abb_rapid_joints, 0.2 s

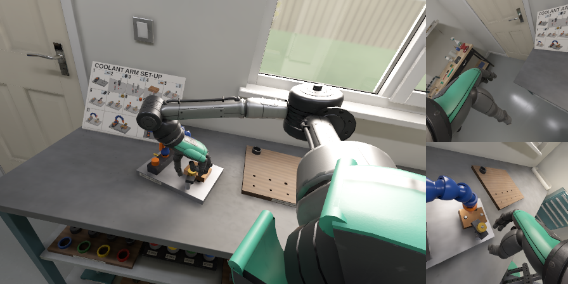R joints 121 71 -119 112 82 -115 162, 401 -406 110, 1 0 -100, -58 -82 0, 41, tips 15 18 124, 24 74 126, 6 76 126, -10 41 66, -22 39 60. L joints 122 -3 -50 55 51 -112 45, 555 -38 489, 0 0 -100, -100 0 0, 96, tips 15 12 123, 21 -106 124, 4 -106 125, -13 -107 122, -28 -104 102. Torso joints 201. Base. Head -53 26. Camera 134 -74 489, 45 -72 -53, -79 -60 14
T_ROB_R: MoveAbsJ [121.1,71.4,-118.5,111.6,82.0,-114.7,162.3], vmax, fine, tool0;
T_ROB_R: g_MoveTo 41.1;
T_ROB_R: Set_thumb [15.0,18.5,124.1];
T_ROB_R: Set_index [23.8,73.5,125.5];
T_ROB_R: Set_middle [6.1,75.6,125.6];
T_ROB_R: Set_ring [-10.3,40.5,65.8];
T_ROB_R: Set_little [-21.7,38.8,59.6];
T_ROB_L: MoveAbsJ [121.7,-3.3,-49.7,55.1,51.3,-111.5,45.1], vmax, fine, tool0;
T_ROB_L: g_MoveTo 96.0;
T_ROB_L: Set_thumb [15.1,12.0,123.1];
T_ROB_L: Set_index [21.1,-105.7,124.2];
T_ROB_L: Set_middle [4.0,-106.2,125.3];
T_ROB_L: Set_ring [-12.5,-106.9,121.5];
T_ROB_L: Set_little [-28.1,-104.4,102.2];
Set_torso [200.5];
Set_base [0.0,0.0,0.0];
Set_head [-53.4,26.3];

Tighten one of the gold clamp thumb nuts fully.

T_ROB_R: MoveAbsJ [120.2,69.7,-117.4,103.0,84.3,-115.4,163.2], vmax, fine, tool0;
T_ROB_R: g_MoveTo 41.4;
T_ROB_R: Set_thumb [15.2,17.7,124.0];
T_ROB_R: Set_index [23.8,75.0,125.7];
T_ROB_R: Set_middle [6.1,75.8,125.6];
T_ROB_R: Set_ring [-10.3,40.6,65.9];
T_ROB_R: Set_little [-21.4,38.7,59.6];
Set_base [-0.1,0.0,0.0];
